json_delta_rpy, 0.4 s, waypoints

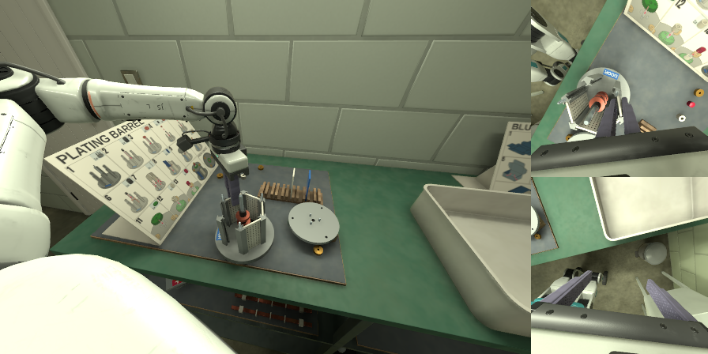R 383 -348 289, 0 0 -100, 0 -100 0, 128. L 403 317 125, 0 0 -100, 43 90 0, 13. Head 32 38. Camera 143 46 488, 67 42 -62, 53 -85 0

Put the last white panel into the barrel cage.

{"right": {"position": {"x": 0.0, "y": 0.1, "z": 0.0}, "rotation": {"roll": 0.0, "pitch": 0.0, "yaw": -0.1}}, "left": {"position": {"x": 2.8, "y": -0.5, "z": 28.8}, "rotation": {"roll": 0.0, "pitch": 0.0, "yaw": 0.5}}}
